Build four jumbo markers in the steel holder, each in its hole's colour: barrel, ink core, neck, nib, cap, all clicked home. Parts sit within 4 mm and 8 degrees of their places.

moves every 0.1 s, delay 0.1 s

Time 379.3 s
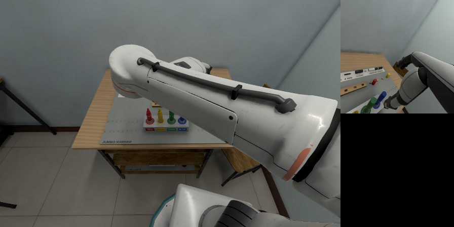C551 R513593353518594528575469558123t522496676i534638678m508643678r486557594l470555585e553532239

R532513524498502500500t499514500i500488500m500488500
R535519527496504499500t500515500i500488500m500488500
R535523529494506497500t500515500i500488500m500488500
R535525529492507497500t500512500i500488500m501488500
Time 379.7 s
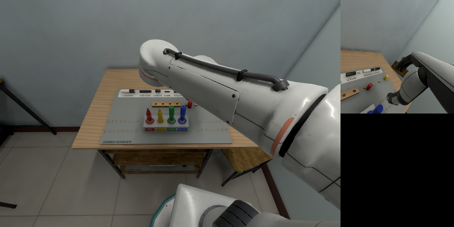C551 R527600364519596522577471557090t521514676i534622678m508627678r486557594l470555585e550531240

R534527528491507500500t500510500i500488500m501488500
R535528527491505502500t500508500i500488500m500488500
R535530526493502505500t500508500i500488500m500488500
R534532524495499508500t500508500i500488500m500488500
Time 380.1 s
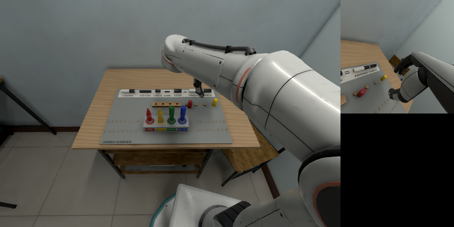C551 R542612375519598506582481554062t521526676i534607678m509612678r486557594l470555585e542531253

R533534522497496510500t500508500i500488500m500488500
R531535520498494510500t500508500i500489500m500488500
R524532515500495508500t500509500i500495500m500488500
R517527510501496507500t500499500m500499500
